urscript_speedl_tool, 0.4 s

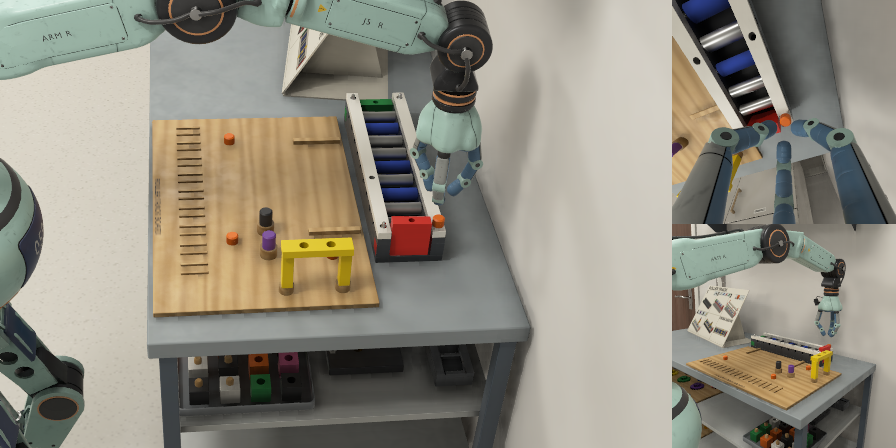R 213 970 1291, 1 100 0, 73 -1 -68, 19, tips 0 -18 146, 15 9 147, -16 9 147. Base. Camera 1951, 4 63 78, 100 -6 0

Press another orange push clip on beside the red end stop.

speedl(in_tool([0.000, 0.000, 0.000, 0.00, 0.00, 0.00]), a=5)
rq_move(221)
set_thumb([0.000, 0.000, 0.000])
set_index([0.000, 0.000, 0.000])
set_middle([0.000, 0.000, 0.000])
set_base([-0.005, 0.113, 0.000])
